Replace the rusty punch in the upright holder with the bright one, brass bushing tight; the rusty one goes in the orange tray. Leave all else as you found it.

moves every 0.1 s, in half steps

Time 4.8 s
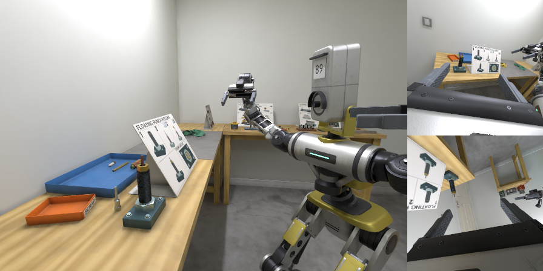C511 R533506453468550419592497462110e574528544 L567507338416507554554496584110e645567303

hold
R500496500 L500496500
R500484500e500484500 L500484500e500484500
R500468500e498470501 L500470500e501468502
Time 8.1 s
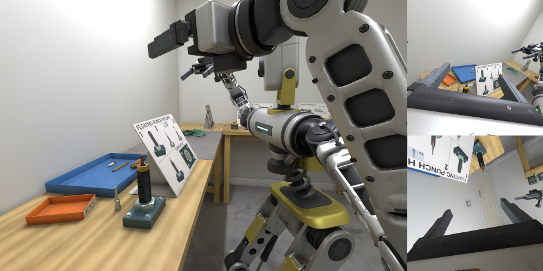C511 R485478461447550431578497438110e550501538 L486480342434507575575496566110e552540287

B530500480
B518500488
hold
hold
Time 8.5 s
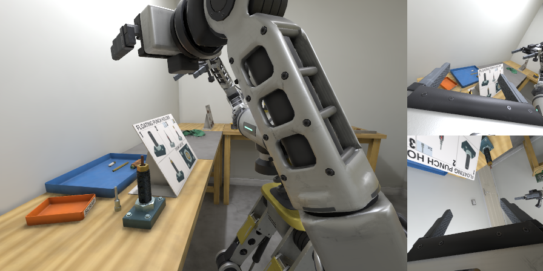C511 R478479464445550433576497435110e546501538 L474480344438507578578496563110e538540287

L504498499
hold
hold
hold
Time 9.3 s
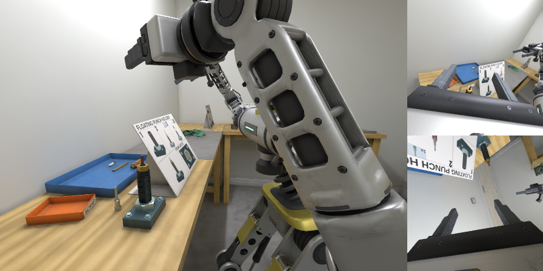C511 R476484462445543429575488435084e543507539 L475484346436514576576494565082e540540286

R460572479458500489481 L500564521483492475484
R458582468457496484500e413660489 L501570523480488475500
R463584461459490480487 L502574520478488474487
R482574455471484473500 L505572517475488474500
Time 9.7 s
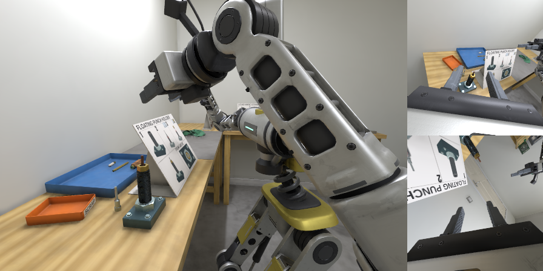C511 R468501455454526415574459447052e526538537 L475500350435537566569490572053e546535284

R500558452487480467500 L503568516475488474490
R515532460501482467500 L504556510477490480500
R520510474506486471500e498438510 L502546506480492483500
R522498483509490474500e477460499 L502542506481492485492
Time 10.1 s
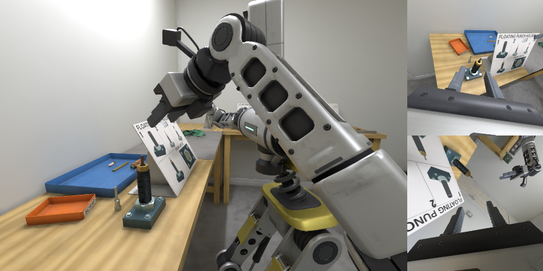C511 R471507447472535411569442456052e525534538 L476512352438557554561493579035e543532284

R524498482512492471500e442492479 L502542506481492485500
R526498475516492467500e417502466 L502544506478492484500
R523498466519494464500e409490457 L503540503480494486497
R518500460525498462500e408472450 L501532502485494489500
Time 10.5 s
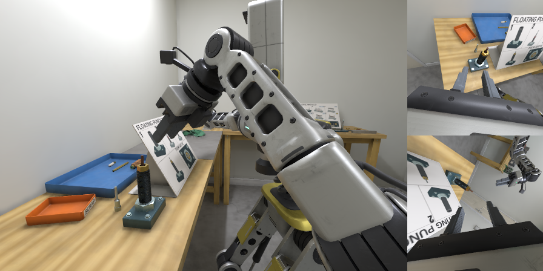C511 R476507441487551415555432451052e510532531 L476520354442571541557499582032e537531286

R510506451529504461500e407462440 L501520502491496492500
R499510442532512464500 L500510500495498497500
R490516437532520467500 L500502500
R480520432533526468500
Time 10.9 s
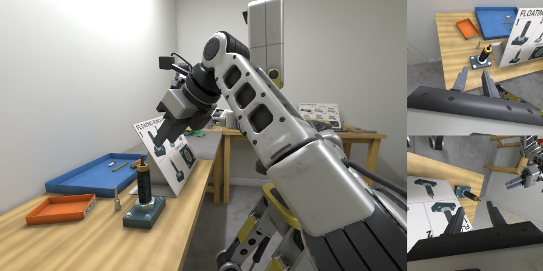C511 R476510428496573431530435430052e491523517 L476522354443573537555500583032e534531287

R473524430533532471500
R465528430531536475500
R462530430531540478500
R461528428533542479500 L500500500
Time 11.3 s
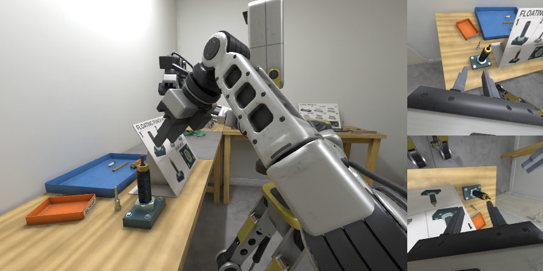C511 R469515415495587450501450413052e480512498 L476522354443573537555500583032e534531287

R461526428532542482500
R459528429531542484500
R461528431531542484500e495450398
R462526430531542486500e504448390
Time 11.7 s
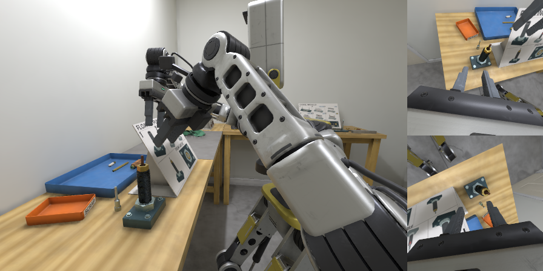C511 R459522397496598478463478410052e476501475 L476522354443573537555500583032e534531287

R462528430530542489500e515452383
R465534433530542489500e523472378
R471538446523538493500e521494394
R482542468513524497500
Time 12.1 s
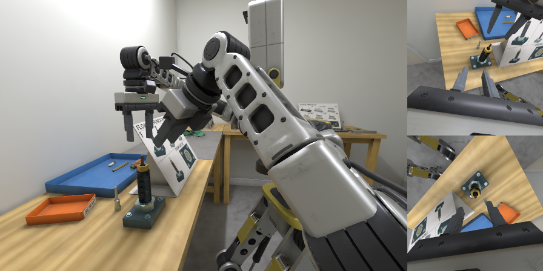C511 R453529384499600500437499422052e480495450 L476522353443573538555500583032e534530287

R492536488503510497500
R497518497499504498500
hold
hold
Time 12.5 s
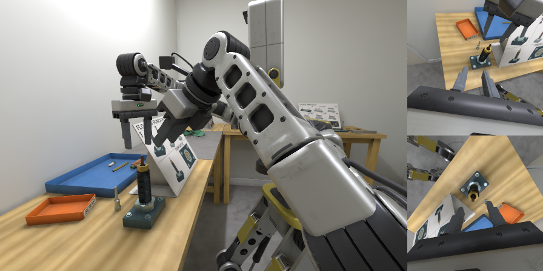C511 R452533383500600500435500424052e480497447 L476522354443573538555500583032e534530287

hold
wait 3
R504516499500500500496
R507530499500498500494
R510542499
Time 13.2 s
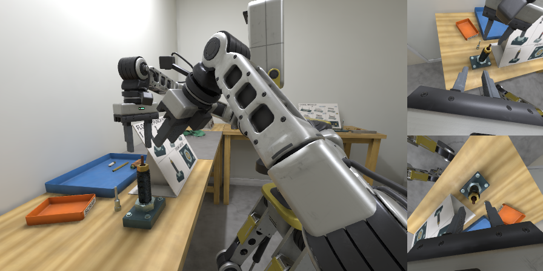C511 R453536383500600500436500423046e479498448 L476522354443573538555500583032e534530287

R510546499
R507546499
R502542499500500500496
R500538500
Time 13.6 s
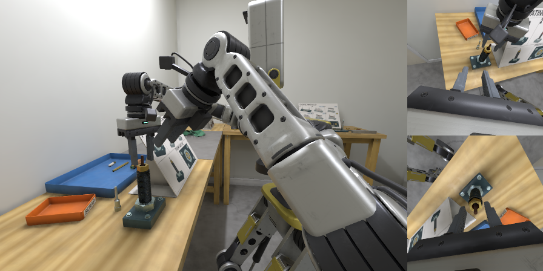C511 R454546383500600500436500423042e477503451 L476522354443573538555500583032e534530287

R500530500
R500518500
hold
hold
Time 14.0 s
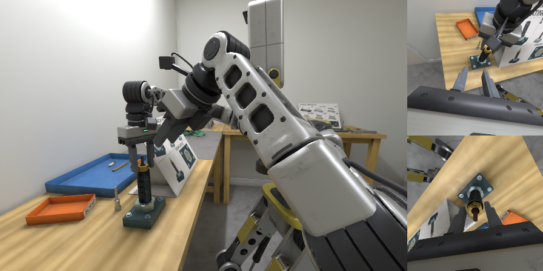C511 R454550383500600500436500423042e476505451 L476522354443573538555500583032e534530287

R500500500500500500460
R500500500500500500460
R500500500500500500466
hold
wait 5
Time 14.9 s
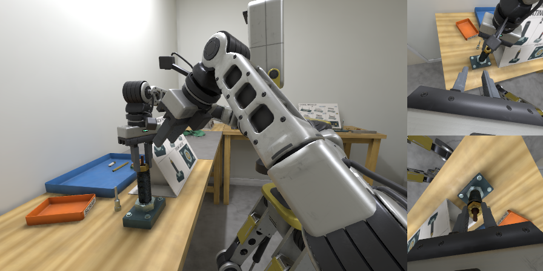C511 R454550383500600500436500423028e476505451 L476522354443573538555500583032e534530287

R500498500500452500500
R500498500500402500500
R500498500500384500500
R500498500500382500500
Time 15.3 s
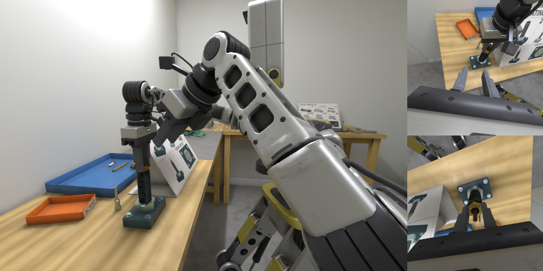C511 R454550383500600500487500401028e476506451 L476522354443573538555500583032e534530287

R500498500500382500500
R500498500500382500500
R500498497500384500500
R500498497498384501500
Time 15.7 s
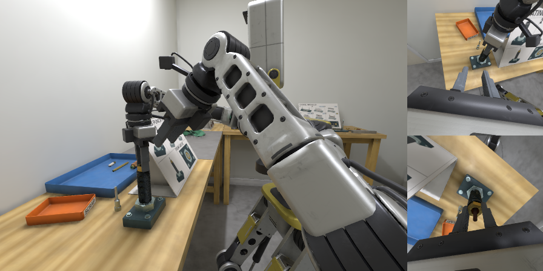C511 R454550383500600500568500427028e476508451 L476522354443573538555500583032e534530287

R500498497498382501500
R500498497500382500500
R500496497500382500500
R500496497498382501500
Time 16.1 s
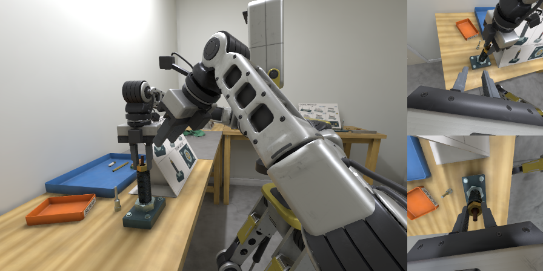C511 R454550383500600500600500506028e475509450 L476522354443573538555500583032e534530287

R502496499500382500500
R502496499500382500500
R503496497499382498500
R503496497500384500500
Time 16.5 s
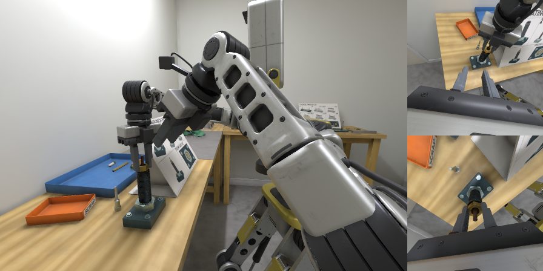C511 R454550383500600500559500581028e475510450 L476522354443573538555500583032e534530287

R503496497500384500500
R503496497499382498500
R502496499499382498500
R502496499500382500500
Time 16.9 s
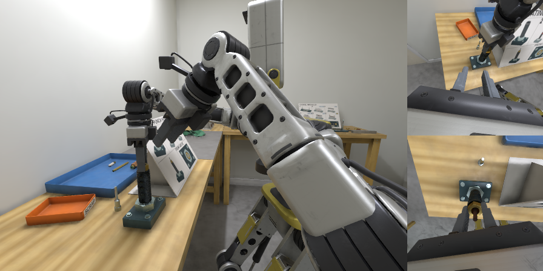C511 R454550383500600500476500597028e475511450 L476522354443573538555500583032e534530287

R503496500500382500500
R503494500500390500500
R503494500500432500500
R503496500500476500500
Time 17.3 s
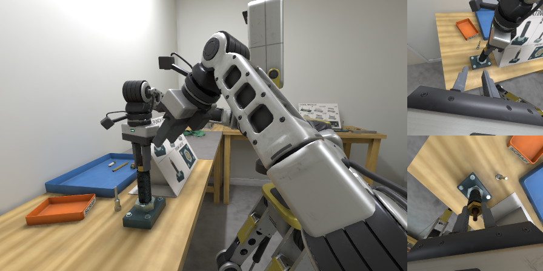C511 R454550383500600500417500556028e475512450 L476522354443573538555500583032e534530287

hold
hold
R500500500
hold
hold
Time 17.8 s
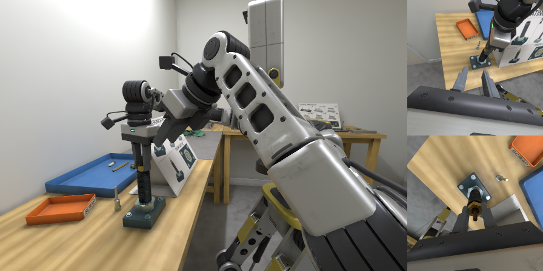C511 R454550383500600500416500555028e475512450 L476522354443573538555500583032e534530287

hold
R501500502500500500514
hold
hold
R500500500
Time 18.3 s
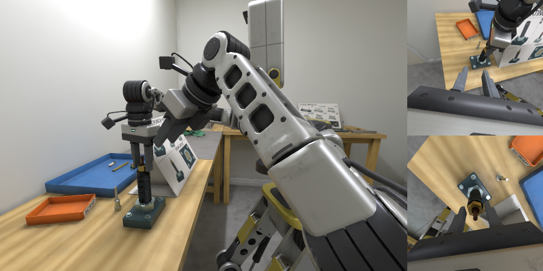C511 R454550383500600500416500555042e475512450 L476522354443573538555500583032e534530287

R500500500500518500500
R500498500500562500500
R500496500500600500500
R500498500500614500500
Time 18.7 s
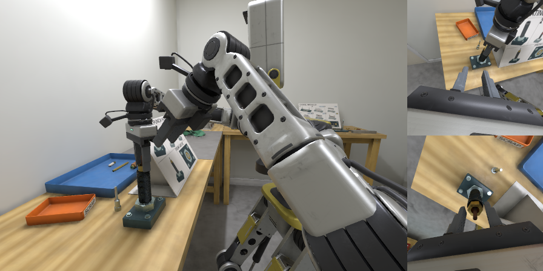C511 R454549383500600500445500584042e475511450 L476522354443573538555500583032e534530287

R500500500500616500500
R500500500500616500500
R500500500499616498500
R500500500499618498500
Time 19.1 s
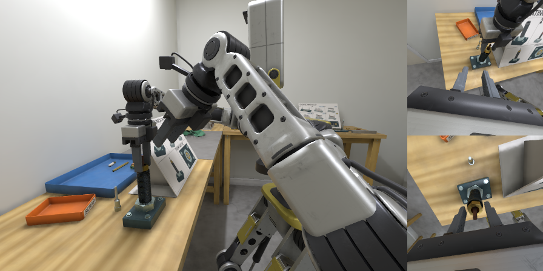C511 R454549383500600500529500596042e475510450 L476522354443573538555500583032e534530287

R498500501500618500500
R500500500500616500500
R500500500500616500500
R500500500500616500500
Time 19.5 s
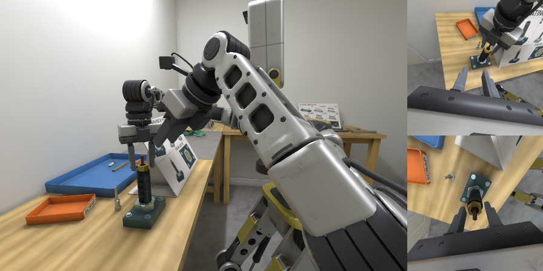C511 R454549383500600500592500539042e475509451 L476522354443573538555500583032e534530287

R500500500500616500500
R500500500500616500500
R500500500500616500500
R500500500500616500500
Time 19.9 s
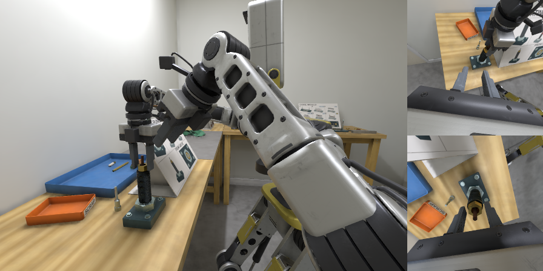C511 R454549383500600500589500455042e476508451 L476522354443573538555500583032e534530287

R500500500500616500500
R500502500500616500500
R500502500500618500500
R500500500500618500500
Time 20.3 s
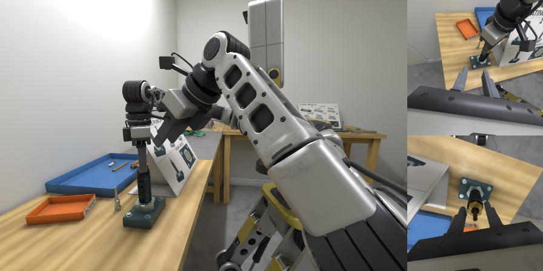C511 R454550383500600500522500403042e476506451 L476522354443573538555500583032e534530287

R500500500500616500500
R500500500500616500500
R500500500500616500500
R500500500500616500500
